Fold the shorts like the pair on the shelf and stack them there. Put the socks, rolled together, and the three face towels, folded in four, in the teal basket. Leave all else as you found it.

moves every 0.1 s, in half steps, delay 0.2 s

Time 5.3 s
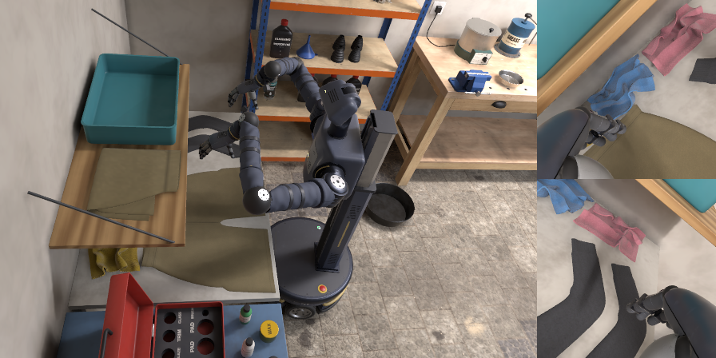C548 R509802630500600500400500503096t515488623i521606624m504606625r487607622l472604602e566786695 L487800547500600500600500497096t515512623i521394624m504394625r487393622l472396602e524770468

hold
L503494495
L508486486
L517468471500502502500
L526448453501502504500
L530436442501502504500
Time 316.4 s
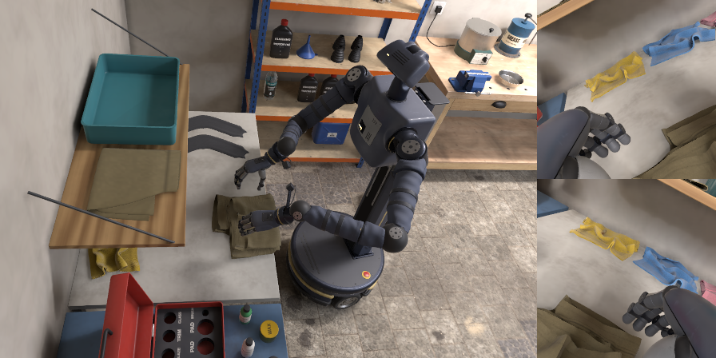C548 R524822529487596474403482485070t515504624i521589625m504589626r487590621l473592608e573813619 L530822481480596520598518512069t515496624i521411625m504411625r487410622l472408608e641774443

R582500524502500502500e523522516 L580500514498500502500
R579500520501500504500 L580498514498500502500
R560498516 L561498511498500502500
R538498509 L538500507
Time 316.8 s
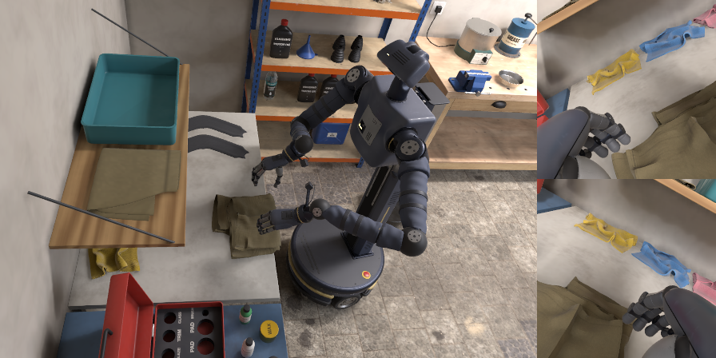C548 R541821534484596476403480485070t515504624i521589625m504589626r487590621l473592608e577817622 L547821484478596519597520512069t515496624i521411625m504411625r487410622l472408608e655770440

R517502503502500500500 L517502505
hold
hold
hold
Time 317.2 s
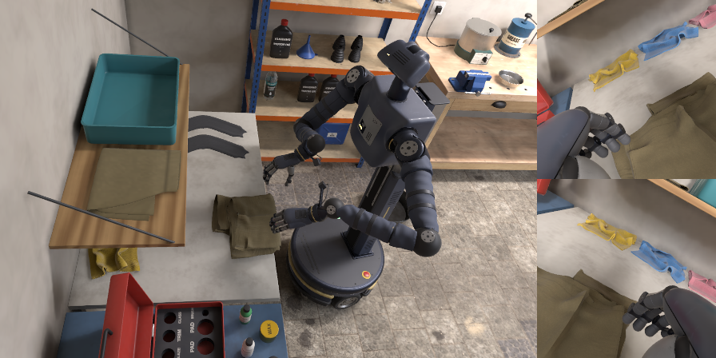C548 R549821536483596476403479486070t515504624i521589625m504589626r487590621l473592608e579819623 L555821485477596518597521512069t515496624i521411625m504411625r487410622l472409608e659769440

R504504501499500504500t500497500i500503500m500503500r500503500l500503499 L502506502501500504500t500503500i500497500m500497500r500497500l500497499
R509512503500500510500t500492500i500508500m500508500r500508500l500507497 L507512503500500510500t500508500i500492500m500492500r500492500l500493497
R516524501501502518500 L515524505499500518500
R521534502499504527500i500505500 L520534509499502527500
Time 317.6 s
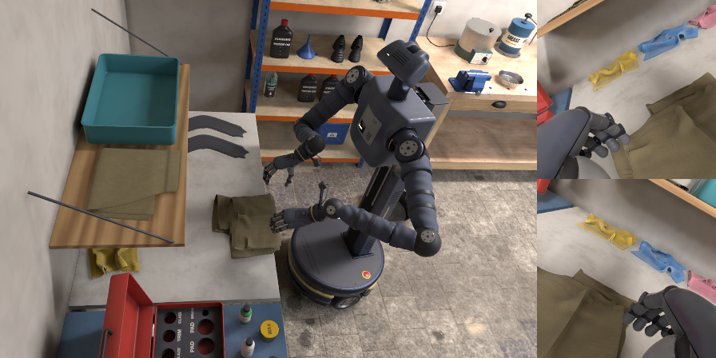C548 R549822536481595476404477486073t515503624i521591625m504591626r487592621l473593608e580819624 L555822485475595519597523512072t515497624i521409625m504410625r487409622l472407608e660769440

R523540502497504531500 L522540510499502531500
R523540502499504531500e520512521 L520540511499502531500
R521540502499504529500e515510516 L518538509497502531500
R516540501497502529500 L516540507497502531500e536552522
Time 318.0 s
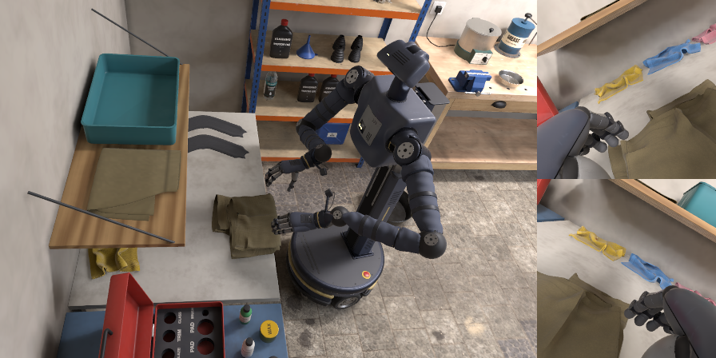C548 R552828537462590476410459488086t515496624i521597625m504597626r487598621l473598605e585822628 L558829487458589518591541511085t515504624i521403625m504403625r487402622l472402606e668775442

R513540502497502529500 L513540506497500531500e538564532
R510540500497500529500 L509538506497500531500
R510540500497500529500 L509540503497500529500
R508540501497500529500 L508542499497500527500e536572552
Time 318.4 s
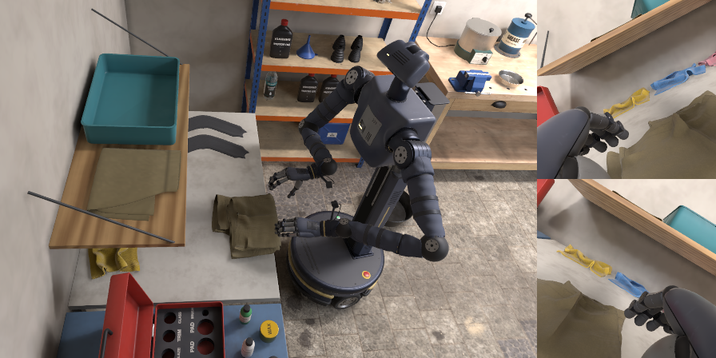C548 R555837537443579476421440491086t515496624i521597625m504597626r487598621l473598605e588824631 L560836489439577517579560509085t515504624i521403625m504403625r487402622l472402606e676788448

R506542501497500529500 L508546497497498527500e513552538
R504546501497500529500 L504548501495500531500e490538524
R504540501497500529500 L503540506495502531500
R502530500496500525500 L501526506497502527500
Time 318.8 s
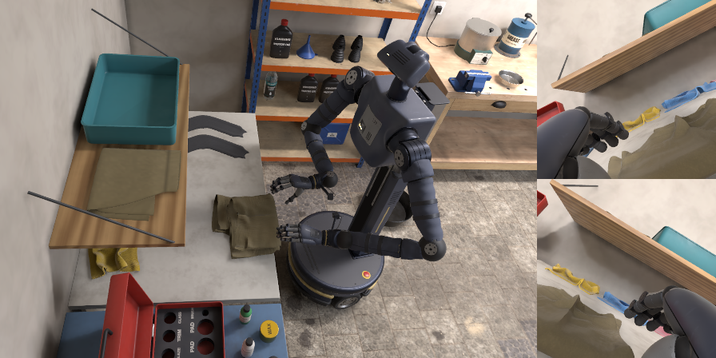C548 R556845537428564474436424492086t515496624i521597625m504597626r487598621l473598605e591826630 L562845488424564515565575509085t515504624i521403625m504403625r487402622l472402606e680800457

R490518500497500519500 L492516501498500521500
R473508497499500514500 L473508499499500514500
R459504495498500511500 L459504495500500510500
R452502494 L452502494499500506500
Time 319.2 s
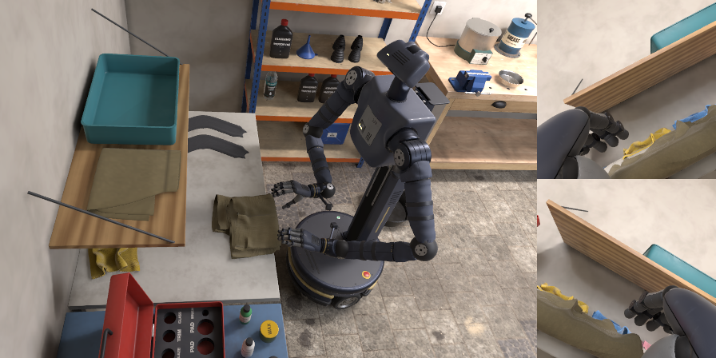C548 R555850537418550473450414494086t515496624i521597625m504597626r487598621l473598605e592826628 L560850489414549514550586506085t515504624i521403625m504403625r487402622l472402606e675806460

R457500496500500502500 L457498496
R465494496 L465494496
R473492499 L475492496
R482490499 L484490499
